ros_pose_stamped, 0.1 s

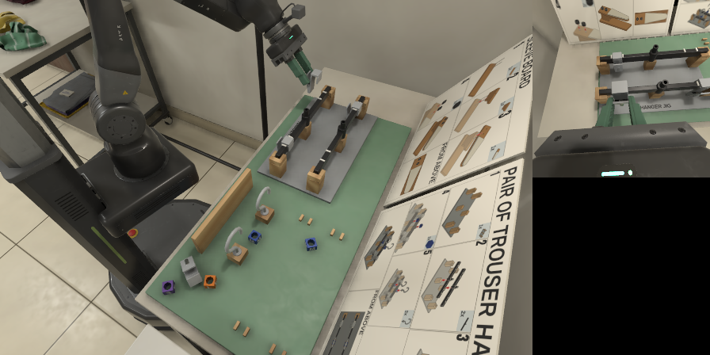R 486 -275 136, 18 -63 -76, -96 -27 0, 25. Base. Camera -84 -746 630, 40 48 -78, 72 -69 -5
pose: {position: {x: 0.4857, y: -0.2752, z: 0.1358}, orientation: {x: 0.749, y: -0.565, z: 0.276, w: 0.211}}
gripper: {position: 0.0248}
base: {forward: 0.0000, left: 0.0000, turn_left: 0.000}

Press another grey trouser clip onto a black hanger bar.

pose: {position: {x: 0.4931, y: -0.2838, z: 0.1091}, orientation: {x: 0.746, y: -0.564, z: 0.283, w: 0.214}}
gripper: {position: 0.0003}
base: {forward: 0.0001, left: 0.0001, turn_left: 0.000}
